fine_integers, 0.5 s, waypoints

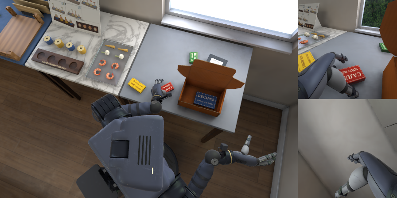R 498 -300 1090, 98 -3 -18, 3 -95 31, 96, tips 15 -12 123, 21 106 124, 4 106 125, -13 107 122, -28 104 102. L 432 268 864, 64 -4 -77, -20 -97 -11, 95, tips 15 8 124, 23 -101 125, 7 -102 125, -10 -40 66, -22 -39 60. Base. Camera 94 -93 2010, 17 31 -94, 77 -64 -7
49787,-30023,109033,22296,3249,18601,9600,1495,-1206,12306,2111,10567,12423,396,10635,12532,-1253,10671,12162,-2814,10437,10222,43190,26828,86379,-28982,3608,-10483,9451,1472,789,12403,2327,-10145,12502,667,-10178,12486,-980,-4044,6619,-2165,-3860,5978,0,0,0

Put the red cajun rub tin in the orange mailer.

49715,-30051,108961,22285,3251,18606,9600,1492,-1200,12307,2112,10562,12425,393,10631,12533,-1256,10666,12164,-2816,10434,10224,43344,26700,85579,-28995,3752,-10501,8755,1481,228,12400,2327,-9645,12502,667,-9677,12486,-989,-4014,6542,-2131,-3847,5926,13,1,7
